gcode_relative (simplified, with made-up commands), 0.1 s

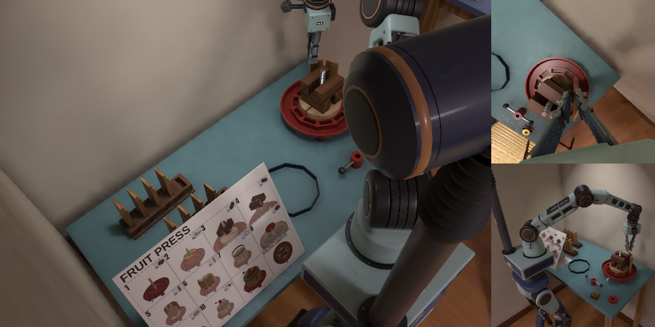R 562 -349 980, 1 1 -100, 83 -56 1, 13. Base. Camera -132 437 1919, 47 -33 -82, -65 -75 -7

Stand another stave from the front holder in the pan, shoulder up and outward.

G91 G1 X-5.6 Y25.2 Z2.7 A0.0 B0.0 C-2.4 S13.1
